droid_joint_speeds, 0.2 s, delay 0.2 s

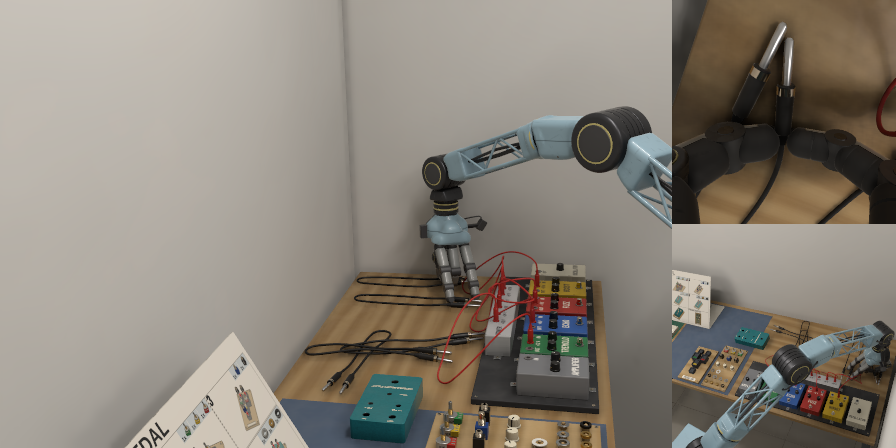R joints 27 53 -1 58 1 70 -153, 831 -388 8, -1 2 -100, -57 82 2, 5, tips 0 -16 158, 30 113 166, 0 12 160, -30 114 166. Torso joints 320. Base. Camera 241 1500 722, 41 -87 -27, -91 -41 -5

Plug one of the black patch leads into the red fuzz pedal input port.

[0.00, -0.04, 0.01, -0.05, -0.01, 0.09, 0.01, 1.00, 0.000, 0.000, 0.000, 0.000, -0.014, 0.010, 0.000, 0.000, 0.000, 0.000, -0.016, 0.011, 0.000, 0.000, 0.000, 0.00]
